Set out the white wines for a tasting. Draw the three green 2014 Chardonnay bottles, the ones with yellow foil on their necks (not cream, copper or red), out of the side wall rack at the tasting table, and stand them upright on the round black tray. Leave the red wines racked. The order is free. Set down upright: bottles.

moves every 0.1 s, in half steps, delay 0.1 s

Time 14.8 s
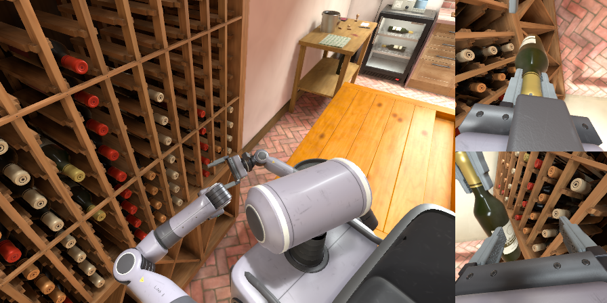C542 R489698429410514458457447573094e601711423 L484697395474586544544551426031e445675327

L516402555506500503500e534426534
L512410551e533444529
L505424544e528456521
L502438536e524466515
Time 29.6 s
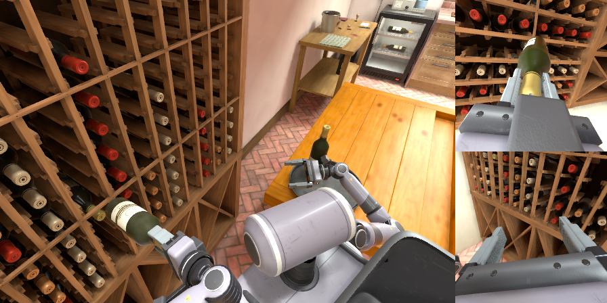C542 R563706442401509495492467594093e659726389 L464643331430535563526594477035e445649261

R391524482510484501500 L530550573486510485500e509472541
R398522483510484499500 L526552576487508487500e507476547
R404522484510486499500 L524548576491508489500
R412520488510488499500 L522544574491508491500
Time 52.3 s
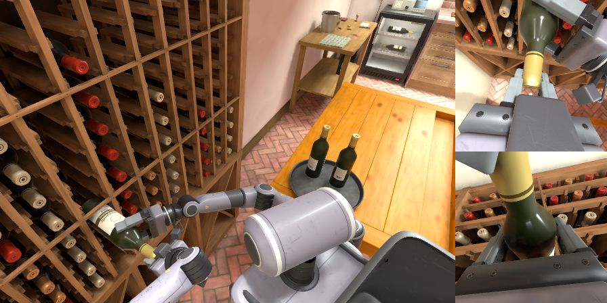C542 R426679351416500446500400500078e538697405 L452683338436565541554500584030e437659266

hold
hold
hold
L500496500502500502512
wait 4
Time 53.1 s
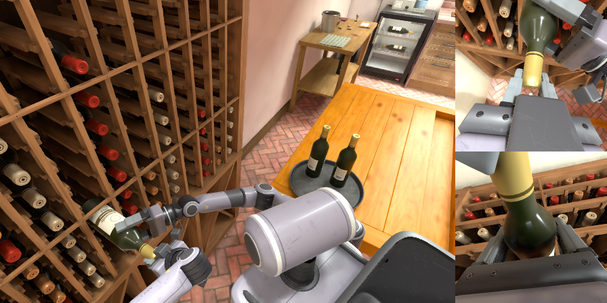C542 R426679351416500446501400499078e538697405 L452683339436564541554499584042e437659266

hold
L500492500
L498474500e511482491
R504496498 L490446499e516476484
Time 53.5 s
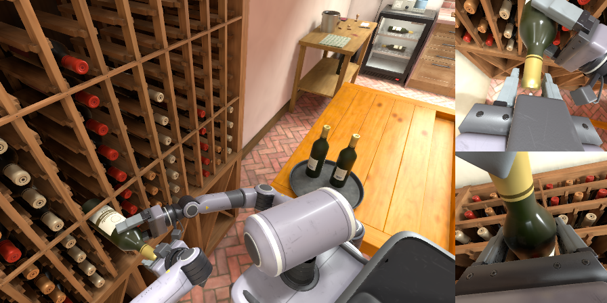C542 R427679351416499446501400499078e538698405 L452682339435564542554500584042e437659266

R515496490 L479420496e514480484
R528496483 L469416489500500500540e510490485
R540496476e521466530 L462430484500500500540
R547496469e519502522 L458444481500500500540
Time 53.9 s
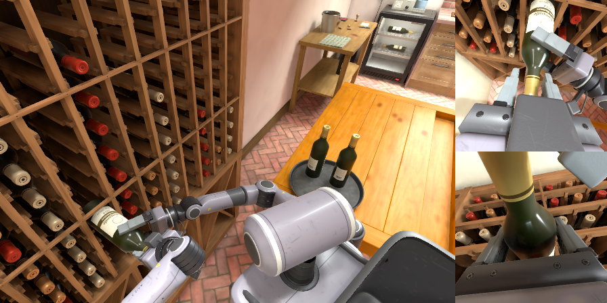C542 R429679349415500447501400499078e540693408 L448668338436564542554500584042e440655263

R556498460e511548509 L462452482500500502540
R567496454e512578501 L470462485500500502514
R575482468498500504500 L483476490
R578488495498502498500 L493488495
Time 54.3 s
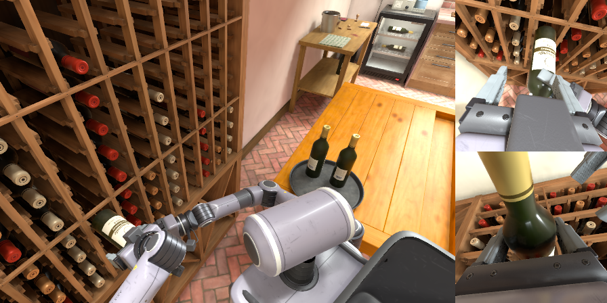C542 R440681342415503447496400501078e543701411 L440658334436564541554500584082e440657259

R574494536495504492500
R574500568492506485500
R572502589490508481500
R573504593490508481500
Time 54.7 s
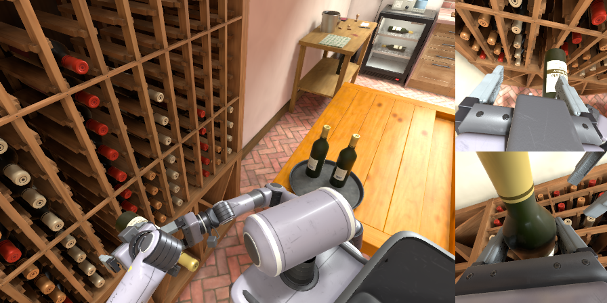C542 R456682347414510450485401506078e552708418 L438656334435564542554500584094e440657259

R573502593490508481500
R574504590490508479500
R575502592490510481500
R575504592492510481500
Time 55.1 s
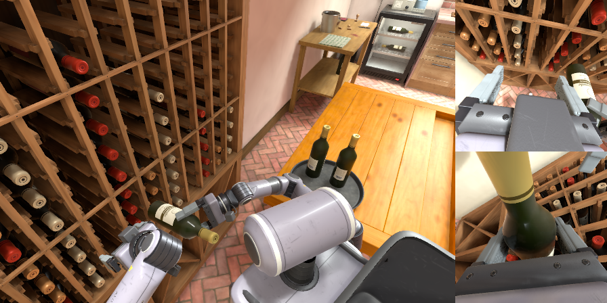C542 R471686366415524454465408517078e570706430 L438656334435564541554500584094e440657259

R576502590490510483500
R578502586488512485500
R580500584486514485500
R581500582487514487500
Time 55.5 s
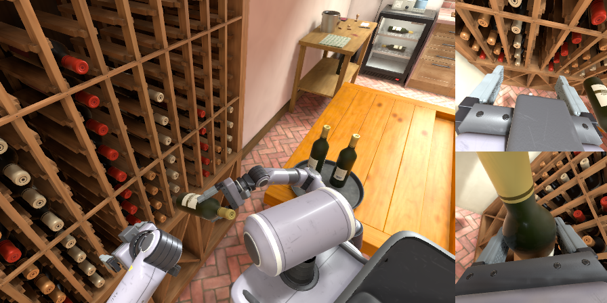C542 R487690385416535458451418529078e590705436 L439656334435564541554500584094e440657259

R583498577487516489500
R585500575485518492500
R587498573483520494500e618488479
R588498571481520496500e621482468
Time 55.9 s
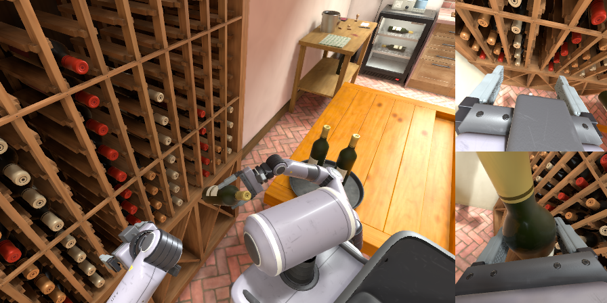C542 R505692401417541463445430545078e612704435 L439656334435564541554500584094e440657259

R590496569482524498500e622474456
R592494566482526500500e624462442
R593494562482528502500
R595494560482530502500
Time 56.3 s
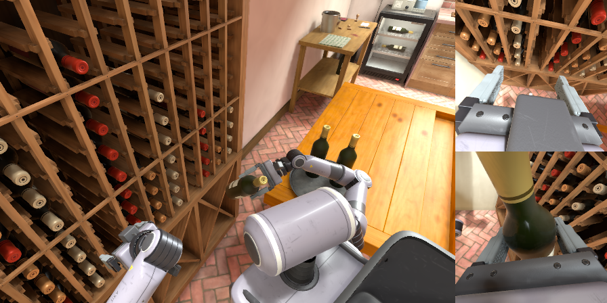C542 R523694415414541471450441564078e637699427 L439656334435564541554500584094e440657259

R597496558482530502500e605390398
R599494559480532504500e584398390
R599492561481536506500
R601492561481536506500
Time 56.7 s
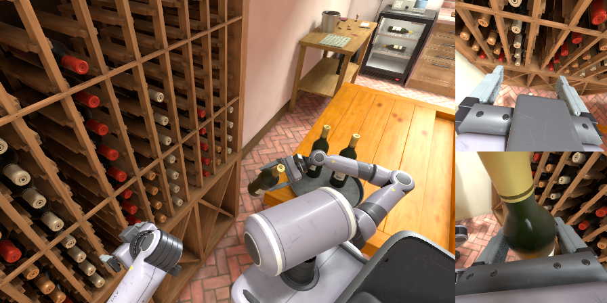C542 R543696426409538482465454582078e659680407 L439656334435564541554500584094e440657259

R601494559480536504500
R603496559480534504500
R603496559480534504500
R603496557479534506500
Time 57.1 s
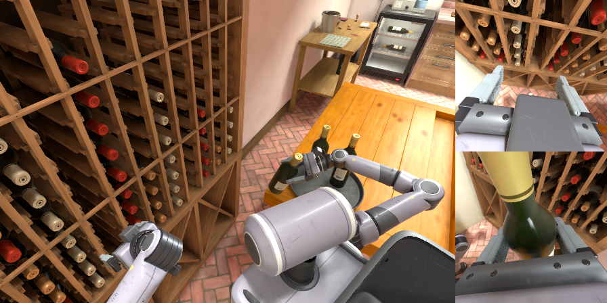C542 R564697438407536500488468594078e667671388 L439656334435564541554500584094e440657259

R602498553478534504500
R604502549478532502500
R605508539478530500500
R604514527478528498500
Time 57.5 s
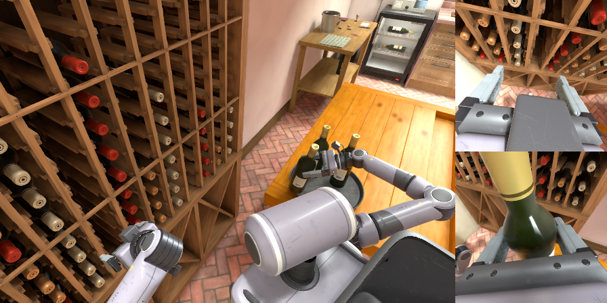C542 R584699449408537515510485598078e669668378 L439656334435564541554500584094e440657259

R586516513482522498500
R561512503488514499500
R536504500492508501500
hold
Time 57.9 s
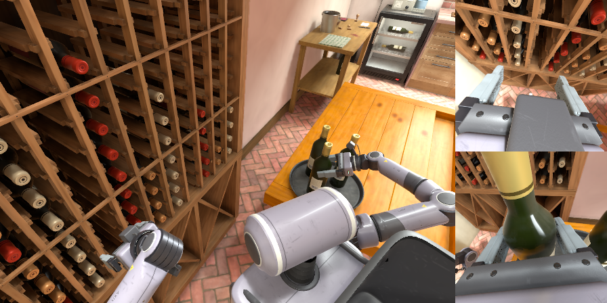C542 R602704452412542523525498597078e669665371 L439656334435564541554500584094e440657259

hold
hold
hold
hold
hold
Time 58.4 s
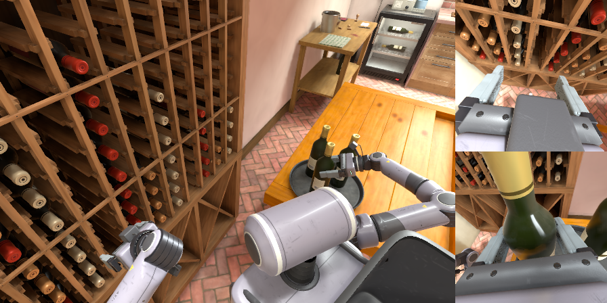C542 R604705452413542524527500596078e669665371 L439656334435564541554500584094e440657259

L498502496
hold
L498502496
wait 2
R502502498
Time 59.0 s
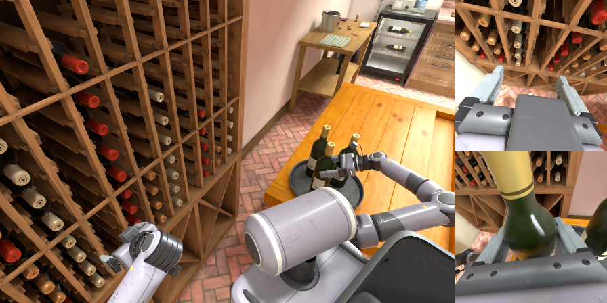C542 R604705453413542524527500596078e669665371 L439657334435564541554500584094e440657259

R502512498
R500522498
R500526498
R500522498
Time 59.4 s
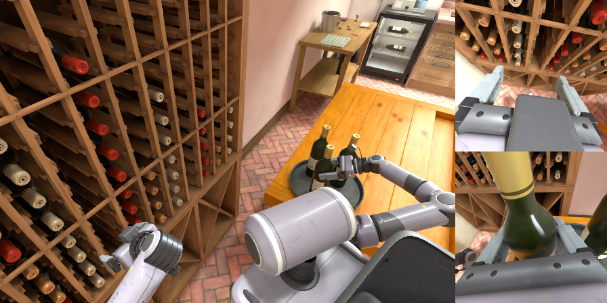C542 R604709453413542524527500596078e670666371 L439657334435564541554500584094e440657259

R500514498
R502514498
R500516498
hold
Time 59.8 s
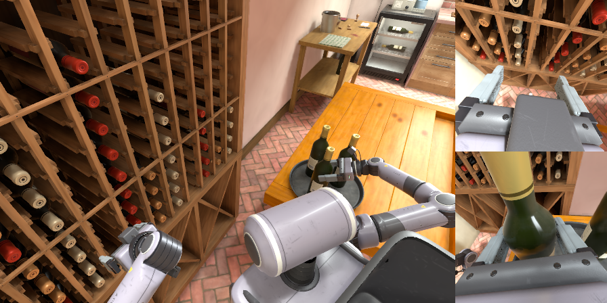C542 R604711453412540524527500596078e670668372 L438657333435564542554500584094e440657259

hold
R500502502500500500500
hold
hold
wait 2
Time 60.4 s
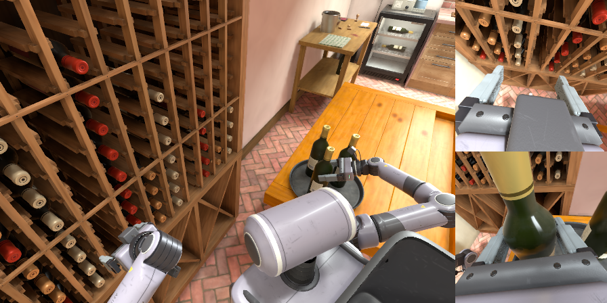C542 R604711453412540525527500596078e670668372 L438657333435564541554500584094e440657259

R500502500500500500516
hold
hold
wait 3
R506498497500500498500
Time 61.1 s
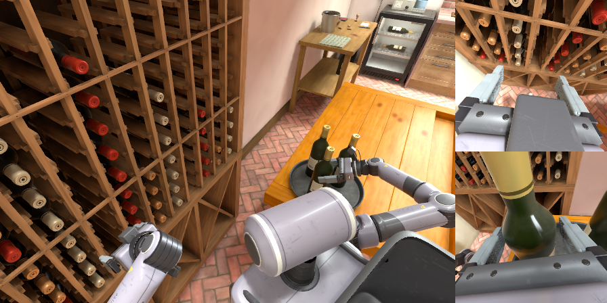C542 R604711453412540525527500596094e670668372 L438657333435564541554500584094e440657259

R519498492500500496500
R539492486
R564474481
R584458477
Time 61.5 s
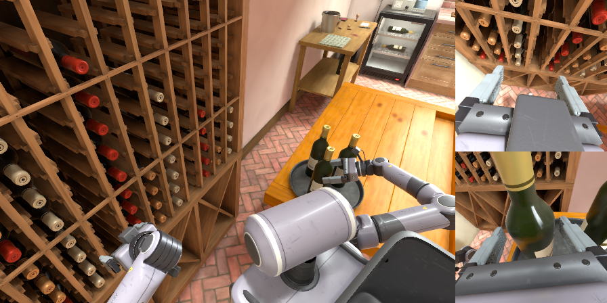C542 R609710451412542524527500596094e670667370 L438657333435564541554500584094e440657259

R592452474
R582456475
R559468483
R535480490
